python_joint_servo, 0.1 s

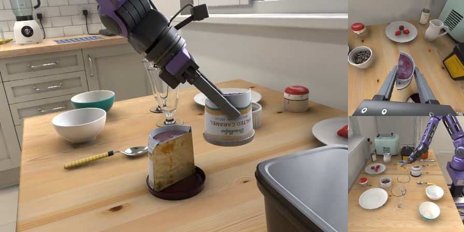R joints -136 -36 -114 132 -108 53 -59, 515 12 112, 63 -27 -73, -39 -92 1, 42. Torso joints 62. Camera 224 -433 293, 36 87 -34, 91 -40 -7
arm.servo_j([-2.379, -0.625, -1.990, 2.307, -1.880, 0.932, -1.030])
arm.gripper.move(0.042)
torso.move(0.062)

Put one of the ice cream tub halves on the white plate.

arm.servo_j([-2.404, -0.630, -1.987, 2.268, -1.847, 0.937, -1.069])
arm.gripper.move(0.037)
